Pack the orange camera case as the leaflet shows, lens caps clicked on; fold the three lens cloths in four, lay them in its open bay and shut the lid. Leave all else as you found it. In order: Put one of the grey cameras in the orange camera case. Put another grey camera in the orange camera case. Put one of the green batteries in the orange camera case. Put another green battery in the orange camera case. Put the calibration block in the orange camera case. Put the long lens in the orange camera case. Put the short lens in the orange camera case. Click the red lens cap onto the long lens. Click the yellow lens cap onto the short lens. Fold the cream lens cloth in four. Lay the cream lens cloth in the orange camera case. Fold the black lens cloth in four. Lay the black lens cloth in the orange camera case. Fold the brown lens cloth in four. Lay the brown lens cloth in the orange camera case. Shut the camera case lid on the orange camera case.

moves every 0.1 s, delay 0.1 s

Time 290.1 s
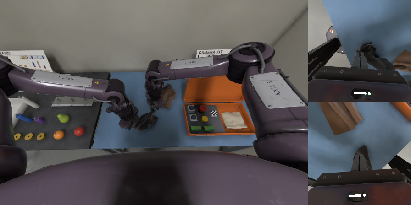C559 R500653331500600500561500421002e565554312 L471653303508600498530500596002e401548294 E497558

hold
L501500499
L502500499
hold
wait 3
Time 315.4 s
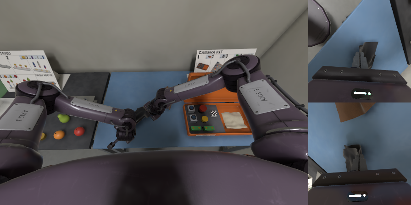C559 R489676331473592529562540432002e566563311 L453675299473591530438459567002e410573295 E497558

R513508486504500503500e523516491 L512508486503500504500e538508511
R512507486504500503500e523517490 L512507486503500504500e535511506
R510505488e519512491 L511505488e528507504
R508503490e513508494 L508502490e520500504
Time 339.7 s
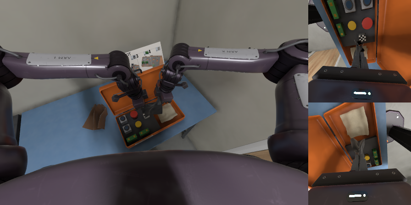C559 R506634330478598499525504403003e588548306 L486634325518598510475495597003e406544297 E497558

R515505533505491501500 L517506527504491501500
R515505534504491501500 L517506527505490501500
R514506533504491501500 L517506526505490501500
R512509528505492501500 L514508523504492501500
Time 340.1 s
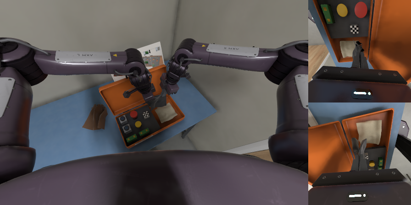C559 R513637348476597501541512409003e588549305 L495637339514597519459488590003e420547304 E497558

R509512521504493501500 L510511518503493501500
R505514514503496501500 L506515512503496501500
R502516509503499501500 L503518507503499501500
R501520505503500501500 L500520504503500501500
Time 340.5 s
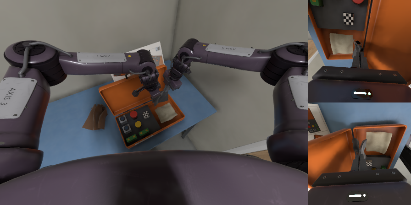C559 R517642356474596504548516414003e587551305 L499642346510597524452484586003e426550305 E497558

R500522502503500501500 L500521502503500501500e509509502
R502519498503501502500e503509498 L501519498503500502500
R504514493503500502500e507505496 L504514493504500502500
R506509489504500502500 L506511488504500502500
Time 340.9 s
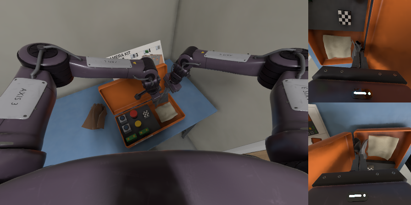C559 R518649358472596508547521414003e588553305 L500649348508596528453479586003e431552306 E497558

R507511484504500502500 L507510485504500502500
R507509485504500502500 L507509485504500502500
R507510485504500502500 L507510485504500502495
R507511486504500502500 L507511486503500502500
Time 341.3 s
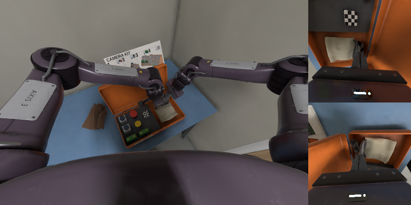C559 R521654353469594513547527416003e595556301 L503654343505594534453472584003e434555306 E497558

R507511486503500502500 L506511486503500502500
R506511486503500502500 L506511486503500502500
R506511486503500502500 L506511486503500501500
R507511486503500502500 L506511486503500501500
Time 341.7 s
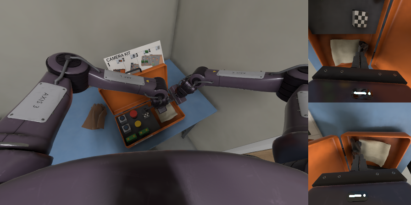C559 R524660347466592518546533417003e601559296 L506660337502592538454467583003e440559306 E497558

R506511487503500502500 L506511486503500501500
R506512486503500501500 L506512487503500502500
R506512487503500501500 L506513487503500502500
R506513487502500501500 L506513486502500501500
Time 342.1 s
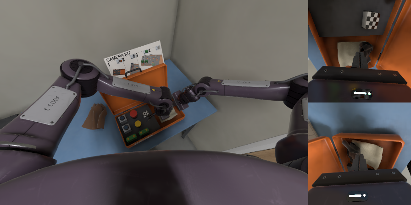C559 R528666341464590523545538419003e607563290 L510666331500590543455462581002e447565306 E497558

R506512487502500501500 L505511487502500501500e513508497
R506509488 L505509488e512507497
R505506489 L504507489e508506498
R502504493 L502503493
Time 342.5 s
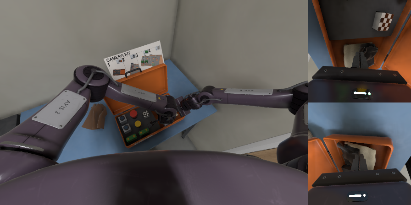C559 R530671336462589525544541420003e610565287 L513671326499589545456459580002e451569304 E497558

hold
hold
hold
hold
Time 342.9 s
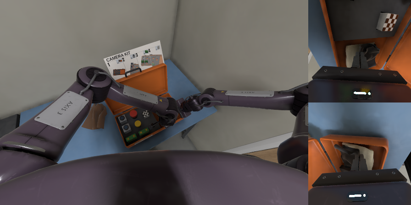C559 R531672335463589525544540420003e610565287 L513672325499589545456459580002e452568304 E497558

hold
L499499499
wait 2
R501501496501500500500e500499500 L500501496501500500500
R503502493501500501500e502498498 L502502493
R504502492501500501500 L503503491501500501500
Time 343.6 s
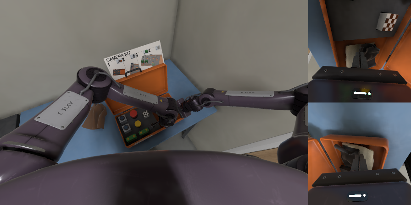C559 R531672334463589525544541420003e610565287 L513672325499589545456459580002e452569304 E497558

R503502492 L503502492
R501501495501500500500 L501501495501500500500
hold
hold
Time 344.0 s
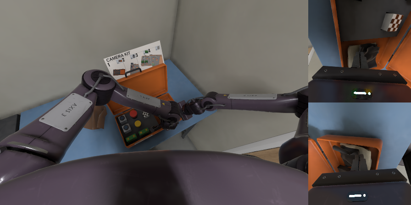C559 R533673332462589526544542421003e611565285 L515673322498589546456458579002e454571304 E497558

hold
hold
hold
hold
R500499499500500500513 L499499499500500500514
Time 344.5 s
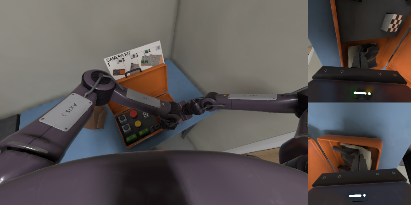C559 R533673332462589526544542421003e611565285 L515673322498589546456458579002e454571304 E497558

hold
hold
R499499499
hold
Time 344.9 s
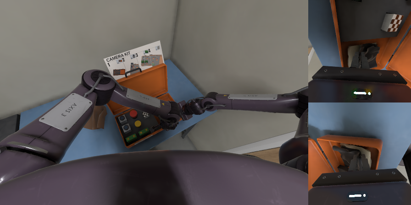C559 R533673332462589526544542421016e612565285 L515673322498589546456458579017e454571304 E497558

hold
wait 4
R498499499
hold
hold
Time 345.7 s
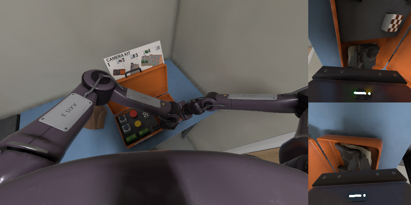C559 R532673332462589526544542421016e611565285 L515673322498589546456458579016e454571304 E497558

hold
R501493496498500499500 L501493497498500499500
R502486494496500498500 L502486494497500498500
R502482494496500497500 L502483493496500497500
R502483493495500497500 L502483493495500497500
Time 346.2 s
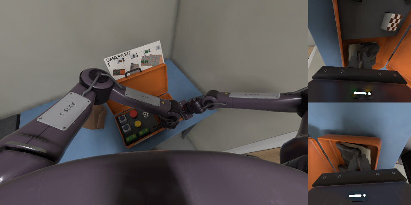C559 R533669331463590523545539419016e612562284 L515670320500590543455461581016e451568304 E497558

R502484494494500496500 L500483494494501498500
R502486497494501495500 L497485496493502498500
R500487499493502494500 L493486498490503498500
R499487500491503493500 L490486498488504499500e481488503
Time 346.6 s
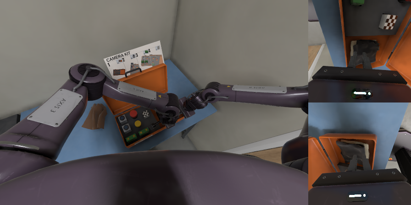C559 R534663329469594515546528416016e611559287 L515663319504594533456472585016e444565306 E497558

R500485502490503492500 L488483498487505498500e479487502
R501483501489503491503 L486482497486506498500e476488501
R501482499489504491500 L481482495486506499500e476488500
R502483497491505491510 L476483492488506499509
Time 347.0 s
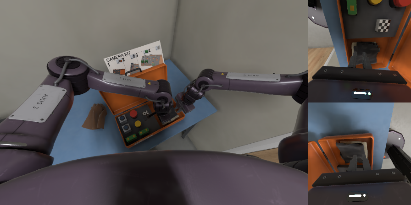C559 R535657330480598503544512411016e605555293 L511656318508598516462488592016e437560306 E497558

R505485495495508494500 L468485490492507501500
R507486494499510496507 L461486488496507504517
R508487492501510497500 L458488486499507505500
R508487492501510497505 L457490485499507504505
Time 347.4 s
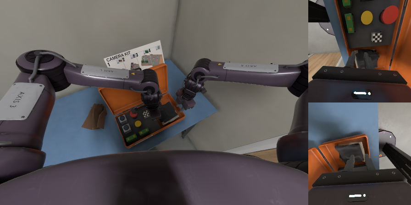C559 R538650328489599496534500406033e603552295 L498649314507600502471500596033e425555304 E497558

R507489493500509498500e504494498 L462491487499506503500
R505491495500508498500e503494498 L468493490499505503500
R503494496501505498500e501498500 L477495493499503503500e488489495
R503496496500503499500e501499500 L485497494499502502500e495487497
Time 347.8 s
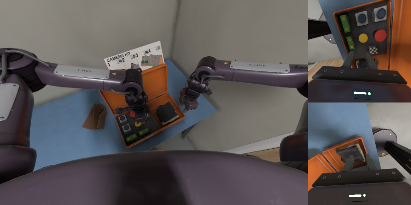C559 R541645326492600499519500402038e606550293 L480646309501600500481500598038e411549300 E497558

L494497497e499492499
R501499499500500500503 L498499498500500500503e498500499
R499499499
hold
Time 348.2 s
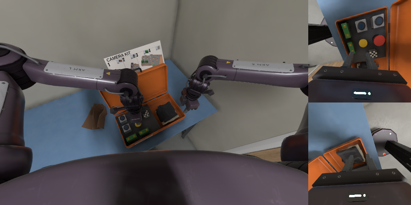C559 R542644325493600499517500402038e607549293 L477644308500600500483500598038e409547300 E497558

hold
hold
hold
B499503503
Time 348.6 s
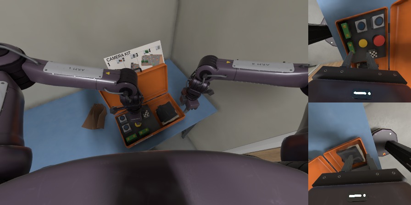C559 R542644325493600499518500402041e607549293 L477644308500600500482500598041e410547299 E497558

B497511513
B493523528
B488535542
B485545553
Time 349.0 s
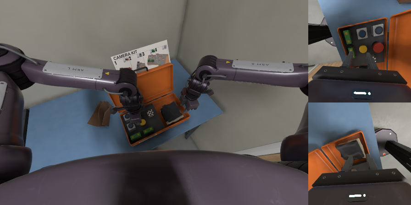C559 R540645325492600499518500402041e606549291 L475644307500600500482500598041e409547300 E497558

B482552561
B480556566
B480557568
B481554566
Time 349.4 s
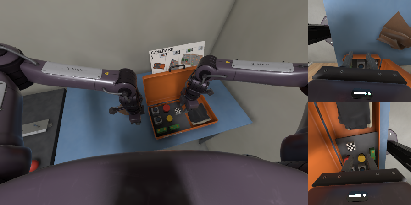C559 R541644325493600499518500402041e612549290 L477644307501600500482500598041e415547302 E497558

B482550561
B484544554
B488535543
L502499500500500501500 B492524529
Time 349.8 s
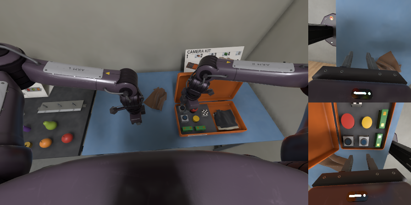C559 R542644325493600499518500402041e609549293 L478644308501600500482500598041e412547300 E497558

L504499500 B496512514
hold
hold
hold
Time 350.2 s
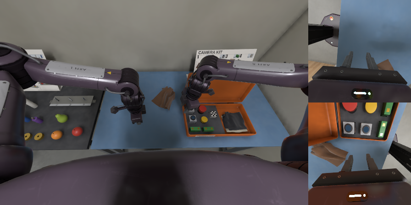C559 R543644326493600499518500402041e608549293 L478644308500600500483500598041e411547300 E497558

hold
hold
hold
hold
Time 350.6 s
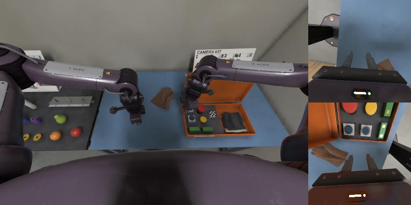C559 R541644325493600499518500402041e607549293 L477644308500600500483500598041e410547300 E497558

hold
L501500500
L502501504500502500500
L503504510500505500497
